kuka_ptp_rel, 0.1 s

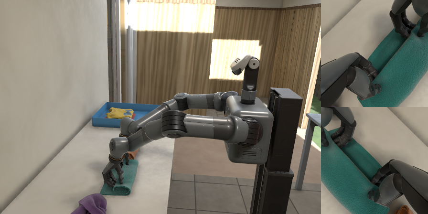R joints 74 41 -82 77 82 -58 37, 649 -82 836, -38 -1 -92, 88 30 -37, 12, tips 17 33 123, 25 61 124, 6 61 124, -14 60 121. L joints 96 40 -116 81 104 -39 43, 639 89 834, -38 -1 -92, -90 23 37, 14, tips 17 -32 123, 25 -62 124, 6 -61 125, -14 -61 121. Torso joints 628. Base. Camera 321 1264 1605, 10 -95 -30, -99 -11 3

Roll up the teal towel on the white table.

R: PTP_REL {A1 -0.31, A2 1.11, A3 -0.48, A4 2.06, A5 -2.81, A6 1.67, A7 2.10}
R: GRIP(21.8)
R: SET_thumb({thumb_x 0.0, thumb_y -2.9, thumb_z 0.2})
R: SET_index({index_x 0.1, index_y 1.1, index_z 0.1})
R: SET_ring({ring_x -0.1, ring_y 1.9, ring_z 0.0})
L: PTP_REL {A1 1.86, A2 -0.15, A3 -3.19, A4 2.02, A5 -3.13, A6 3.44, A7 4.25}
L: GRIP(23.8)
L: SET_thumb({thumb_x -0.2, thumb_y 1.7, thumb_z -0.1})
L: SET_ring({ring_x -0.2, ring_y -1.4, ring_z 0.0})
